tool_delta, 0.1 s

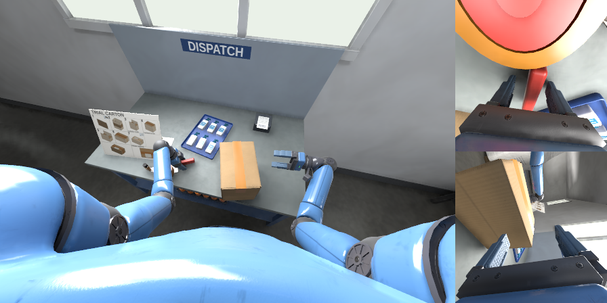R 230 640 361, -97 14 21, -14 -99 3, 94. L -282 858 451, 26 96 7, -27 0 96, 62. Base. Camera 877, 0 84 53, 100 0 0

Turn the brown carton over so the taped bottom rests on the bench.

R500499500500500498500 L490499470500499500500 B500500500
